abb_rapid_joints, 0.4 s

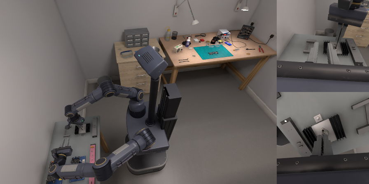R joints -43 57 -41 71 16 66 118, 554 -35 88, 0 0 -100, 95 -33 0, 2. L joints 24 62 32 57 28 74 74, 625 94 143, 1 -97 -25, -100 -1 0, 20. Torso joints 445. Base. Camera 179 595 1150, -11 -65 -75, -98 18 0
T_ROB_R: MoveAbsJ [-43.3,57.1,-41.2,70.9,15.6,66.4,118.0], vmax, fine, tool0;
T_ROB_R: g_MoveTo 2.5;
T_ROB_L: MoveAbsJ [24.3,62.1,32.4,57.2,27.9,73.7,73.9], vmax, fine, tool0;
T_ROB_L: g_MoveTo 20.1;
Set_torso [445.5];
Set_base [0.0,0.0,0.0];

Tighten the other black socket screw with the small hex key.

T_ROB_R: MoveAbsJ [-43.4,57.1,-41.2,70.2,15.1,67.4,119.1], vmax, fine, tool0;
T_ROB_R: g_MoveTo 0.0;
Set_base [-0.1,-0.1,0.0];
